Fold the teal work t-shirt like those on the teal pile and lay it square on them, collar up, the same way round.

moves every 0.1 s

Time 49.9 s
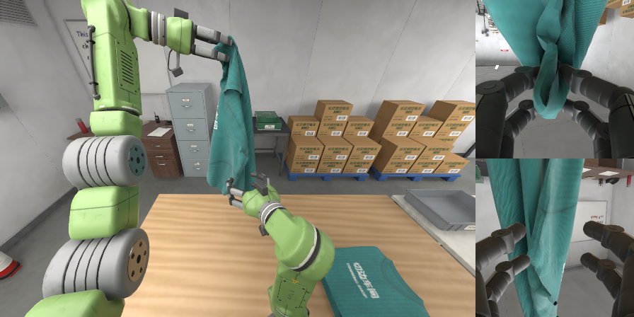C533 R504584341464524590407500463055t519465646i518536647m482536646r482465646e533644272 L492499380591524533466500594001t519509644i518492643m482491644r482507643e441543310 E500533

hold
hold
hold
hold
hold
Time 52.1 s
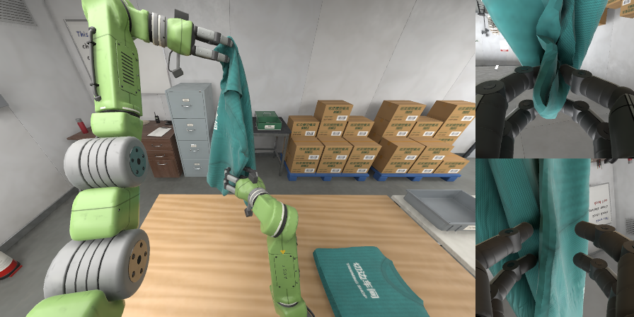C533 R498593364460518590409483463040t519472647i518528646m482528647r482472646e537648270 L492499380591524533466500594001t519509644i518492643m482491644r482507643e441543310 E500533

R496500506e498499504
R498499503e499499503
R499500500e500500501
Re500500501
hold
hold
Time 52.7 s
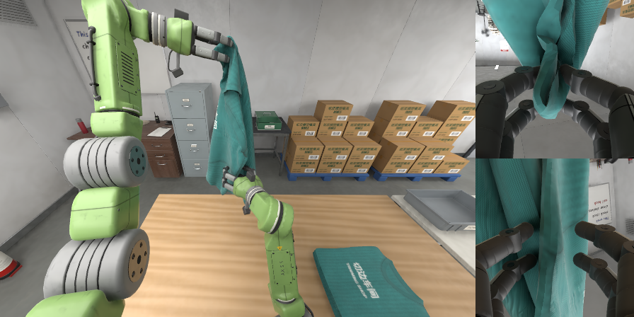C533 R497593366460517590409483463040t519472647i518528646m482528647r482472646e536647271 L492499380591524533466500594001t519509644i518492643m482491644r482507643e441543310 E500533

hold
hold
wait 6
Rt500503500i500498500m500498500r500502500
Rt500505500i500495500m500495500r500504500
Rt500505500
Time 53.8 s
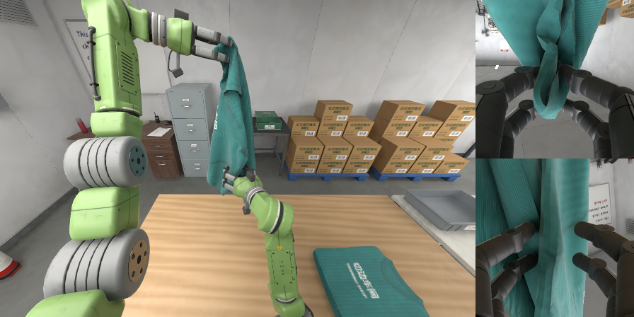C533 R497593366460517590409483463035t519475647i518526646m482526647r482474646e536647271 L492499380591524533466500594001t519509644i518492643m482491644r482507643e441543310 E500533

Rt500505500i500495500m500495500r500504500
Rt500505500i500495500m500495500r500504500
Rt500505500i500495500m500495500r500504500
Rt500505500i500495500m500495500r500504500
Rt500505500i500495500m500495500r500504500
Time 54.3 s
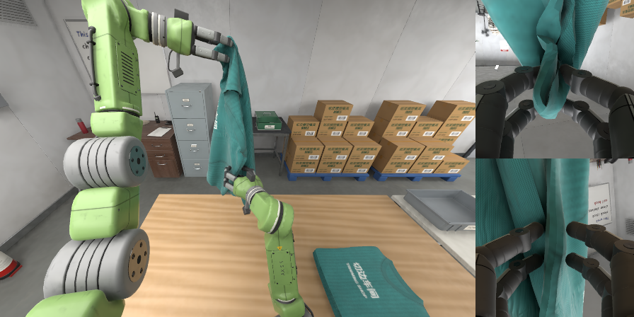C533 R497593366460517590409483463020t519483647i518519646m482518647r482479646e536647271 L492499380591524533466500594001t519509644i518492643m482491644r482507643e441543310 E500533

Rt500505500i500495500m500495500r500504500
Rt500505500i500495500m500495500r500504500
Rt500505500i500495500m500495500r500504500
Rt500505500i500495500m500495500r500504500
Rt500505500i500495500m500495500r500504500
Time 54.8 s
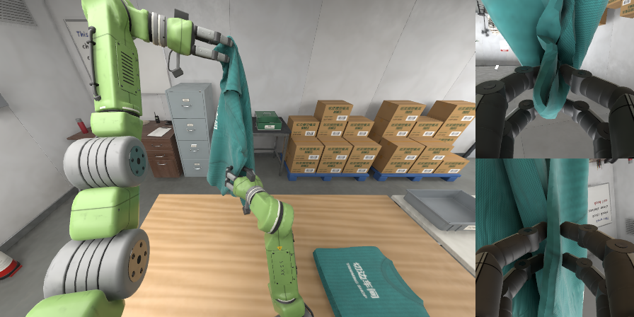C533 R497593366460517590409483463005t519490647i518512647m482512647r482485646e536647271 L492499380591524533466500594001t519509644i518492643m482491644r482507643e441543310 E500533

Rt500505500i500495500m500495500r500505500
Rt500505500i500495500m500494500r500505500
Rt500506499i500494499m500494499r500505500
Rt500507499i500493499m500494500r500505500
Rt500503499i500497499m500493500r500506500
